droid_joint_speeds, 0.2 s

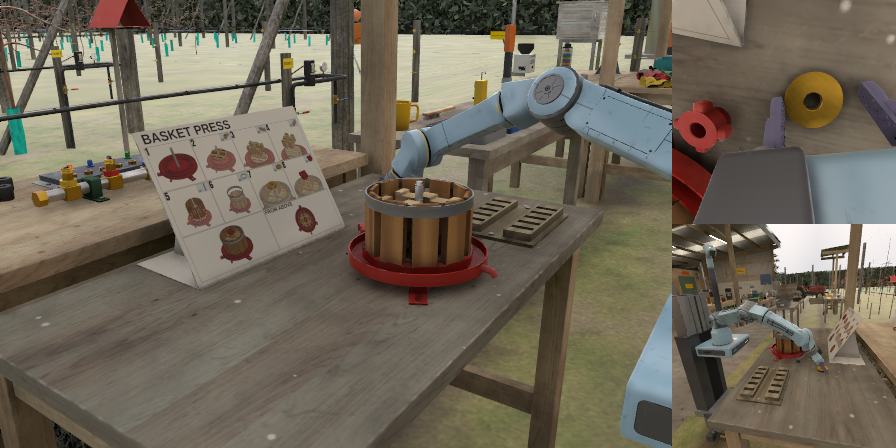R joints 32 72 31 54 -25 41 -48, 797 -201 819, 47 17 -86, 34 -94 0, 72. Torso joints 506. Base. Camera 93 908 1256, 56 -76 -32, -81 -59 -1

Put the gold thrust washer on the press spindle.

[0.01, 0.01, 0.00, -0.01, 0.00, 0.00, -0.01, 0.56, 0.000, 0.000, 0.000, 0.00]
